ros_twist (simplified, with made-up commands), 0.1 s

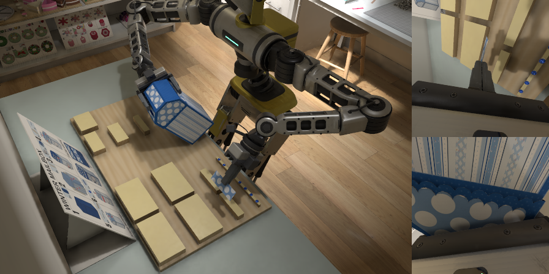R 404 25 224, 14 99 0, -95 14 29, 105. L 382 356 123, 61 -1 -79, -79 2 -61, 0. Base. Camera 853 924 1018, -41 -59 -70, -83 56 2

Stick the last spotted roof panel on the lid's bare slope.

right_twist: {linear: {x: 0.000, y: 0.000, z: 0.000}, angular: {x: 0.00, y: 0.00, z: 0.00}}
right_gripper: {position: 0.070}
left_twist: {linear: {x: 0.089, y: -0.184, z: 0.192}, angular: {x: -0.01, y: 0.12, z: 0.00}}
left_gripper: {position: 0.000}
cmd_vel: {linear: {x: 0.000, y: 0.000}, angular: {z: 0.00}}
